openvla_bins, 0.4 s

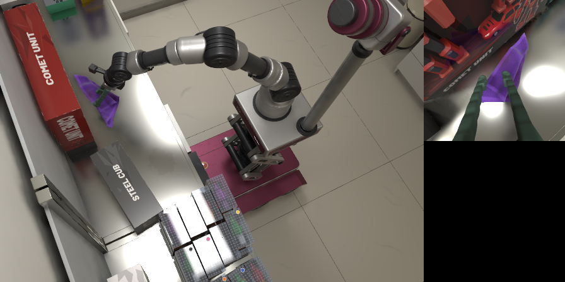R -436 -168 1536, -53 31 79, 7 -91 41, 37. Camera 1837, 10 -39 -91

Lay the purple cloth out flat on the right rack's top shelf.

141 148 123 126 142 150 107
